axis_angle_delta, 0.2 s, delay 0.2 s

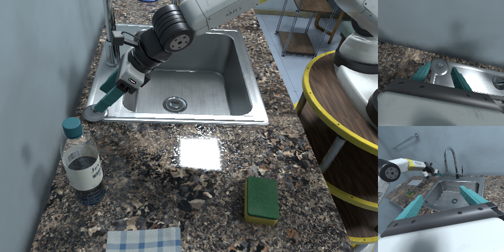R 381 -268 1216, 76 56 -33, 56 -82 -9, 110. L 906 142 971, 65 -1 -76, -2 -100 1, 63. Camera 750 747 1486, -8 -70 -71, -100 4 8

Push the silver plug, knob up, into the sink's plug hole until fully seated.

right position: 0.0 0.0 0.0; rotation: -0.40 -0.91 -0.09 0.1
left position: 0.5 0.1 -0.7; gripper: 5.1
